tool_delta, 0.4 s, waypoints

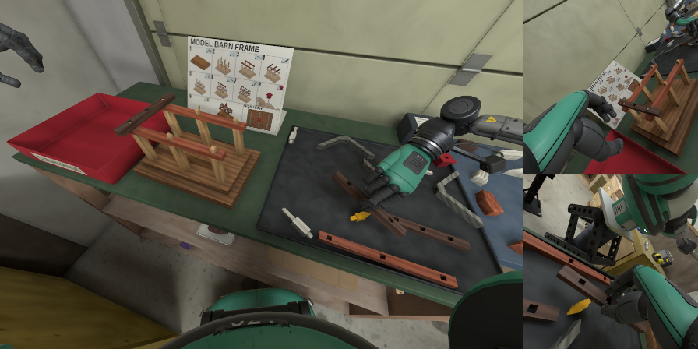R 265 361 213, -31 95 3, -63 -18 -76, 15, tips 15 36 126, 21 66 128, 4 65 127, -10 41 66, -22 39 60. L -460 144 363, 30 93 19, -77 36 -53, 36, tips 15 -21 124, 23 -73 126, 6 -73 126, -10 -41 66, -22 -39 59. Base. Camera 446, 1 78 62, 100 -1 0

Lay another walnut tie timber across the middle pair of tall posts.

R453484493489470541486t498521493i500492498m500488496r500500499l500500500 L500500500500500500501t499500500i500500500m500500500l500500500 B500500500
